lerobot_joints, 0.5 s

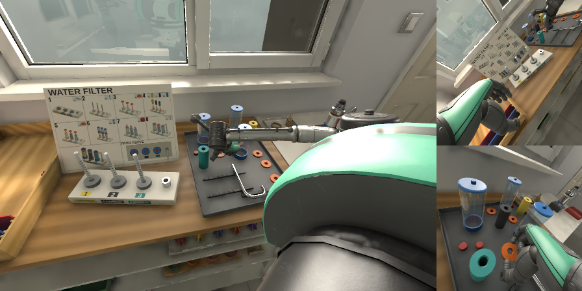R joints 25 77 -42 113 31 -84 128, 442 -457 58, 26 2 -96, 10 -100 0, 22, tips 16 21 106, 17 72 108, 6 44 65, -10 41 58, -22 41 53. L joints -51 124 57 105 118 -47 -16, 496 154 262, -1 0 -100, -58 81 0, 50, tips 15 -14 124, 21 -79 125, 4 -79 125, -12 -80 122, -27 -82 109. Torso joints 296. Base. Head -45 37. Camera 93 -62 542, 52 -57 -64, -71 -70 5
{"right_j1.pos": 25.3, "right_j2.pos": 77.4, "right_j3.pos": -41.8, "right_j4.pos": 112.7, "right_j5.pos": 31.1, "right_j6.pos": -83.9, "right_j7.pos": 128.2, "right_grip.pos": 23, "right_thumb_x.pos": 16.0, "right_thumb_y.pos": 21.2, "right_thumb_z.pos": 106.3, "right_index_x.pos": 16.5, "right_index_y.pos": 72.4, "right_index_z.pos": 107.9, "right_middle_x.pos": 6.3, "right_middle_y.pos": 43.9, "right_middle_z.pos": 64.5, "right_ring_x.pos": -9.7, "right_ring_y.pos": 41.1, "right_ring_z.pos": 58.1, "right_little_x.pos": -21.5, "right_little_y.pos": 40.9, "right_little_z.pos": 52.6, "left_j1.pos": -51.1, "left_j2.pos": 123.8, "left_j3.pos": 57.5, "left_j4.pos": 105.4, "left_j5.pos": 117.6, "left_j6.pos": -47.1, "left_j7.pos": -16.1, "left_grip.pos": 52, "left_thumb_x.pos": 15.0, "left_thumb_y.pos": -14.4, "left_thumb_z.pos": 124.3, "left_index_x.pos": 21.0, "left_index_y.pos": -79.2, "left_index_z.pos": 125.2, "left_middle_x.pos": 4.0, "left_middle_y.pos": -79.3, "left_middle_z.pos": 125.4, "left_ring_x.pos": -12.4, "left_ring_y.pos": -80.3, "left_ring_z.pos": 121.6, "left_little_x.pos": -27.2, "left_little_y.pos": -81.7, "left_little_z.pos": 109.4, "t1.pos": 296.5, "forward.pos": 0.0, "left.pos": 0.0, "turn_left.pos": 0.0, "pan.pos": -45.4, "tilt.pos": 36.8}

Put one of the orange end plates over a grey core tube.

{"right_j1.pos": 36.3, "right_j2.pos": 77.6, "right_j3.pos": -40.9, "right_j4.pos": 122.4, "right_j5.pos": 37.4, "right_j6.pos": -91.1, "right_j7.pos": 117.6, "right_grip.pos": 8, "right_thumb_x.pos": 16.4, "right_thumb_y.pos": 24.4, "right_thumb_z.pos": 105.3, "right_index_x.pos": 16.9, "right_index_y.pos": 68.2, "right_index_z.pos": 107.0, "right_middle_x.pos": 6.3, "right_middle_y.pos": 44.9, "right_middle_z.pos": 63.9, "right_ring_x.pos": -9.8, "right_ring_y.pos": 41.6, "right_ring_z.pos": 57.7, "right_little_x.pos": -21.2, "right_little_y.pos": 41.0, "right_little_z.pos": 52.4, "left_j1.pos": -50.9, "left_j2.pos": 123.8, "left_j3.pos": 57.6, "left_j4.pos": 105.5, "left_j5.pos": 117.5, "left_j6.pos": -47.2, "left_j7.pos": -16.0, "left_grip.pos": 52, "left_thumb_x.pos": 15.2, "left_thumb_y.pos": -14.1, "left_thumb_z.pos": 124.3, "left_index_x.pos": 21.0, "left_index_y.pos": -79.1, "left_index_z.pos": 125.2, "left_middle_x.pos": 4.1, "left_middle_y.pos": -79.8, "left_middle_z.pos": 125.1, "left_ring_x.pos": -12.5, "left_ring_y.pos": -80.3, "left_ring_z.pos": 121.6, "left_little_x.pos": -27.5, "left_little_y.pos": -82.2, "left_little_z.pos": 109.2, "t1.pos": 295.4, "forward.pos": -0.1, "left.pos": -0.1, "turn_left.pos": 0.0, "pan.pos": -45.4, "tilt.pos": 36.8}
